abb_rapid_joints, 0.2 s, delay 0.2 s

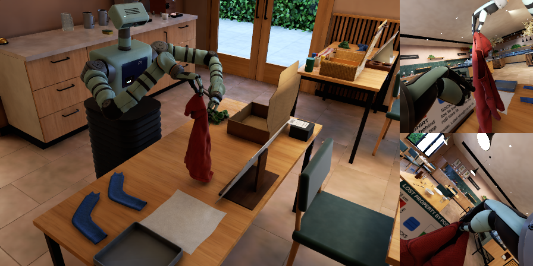R joints 72 43 -28 106 57 -105 82, 619 -146 449, 53 0 -85, 85 1 53, 0, tips 11 35 105, 18 43 106, 2 44 105. L joints 75 56 -80 95 27 10 86, 555 21 265, 0 -78 -62, -76 41 -51, 0, tips 11 -42 98, 21 -41 105, 2 -38 104. Torso joints 253. Base. Camera 1300 -1157 968, -48 72 -50, 82 57 2
T_ROB_R: MoveAbsJ [71.7,42.6,-28.4,106.3,56.9,-105.3,81.8], vmax, fine, tool0;
T_ROB_R: g_MoveTo 0.0;
T_ROB_R: Set_thumb [11.0,35.0,105.3];
T_ROB_R: Set_index [18.1,43.2,105.8];
T_ROB_R: Set_middle [2.2,44.1,105.3];
T_ROB_L: MoveAbsJ [75.2,56.1,-79.9,95.2,27.3,9.6,86.4], vmax, fine, tool0;
T_ROB_L: g_MoveTo 0.0;
T_ROB_L: Set_thumb [11.4,-41.9,97.7];
T_ROB_L: Set_index [21.1,-41.4,105.4];
T_ROB_L: Set_middle [2.5,-38.3,104.2];
Set_torso [252.6];
Set_base [0.0,0.0,0.0];

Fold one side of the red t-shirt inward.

T_ROB_R: MoveAbsJ [71.7,42.6,-28.4,106.3,56.8,-105.2,81.8], vmax, fine, tool0;
T_ROB_R: g_MoveTo 0.4;
T_ROB_R: Set_thumb [17.8,72.7,82.8];
T_ROB_R: Set_index [15.0,18.9,92.2];
T_ROB_R: Set_middle [4.2,32.0,98.8];
T_ROB_L: MoveAbsJ [50.6,54.4,-59.5,98.6,39.6,1.6,90.7], vmax, fine, tool0;
T_ROB_L: g_MoveTo 0.4;
T_ROB_L: Set_thumb [7.3,-38.7,99.3];
T_ROB_L: Set_index [21.6,-41.3,105.2];
T_ROB_L: Set_middle [1.8,-39.1,105.1];
Set_base [0.0,-0.1,0.0];
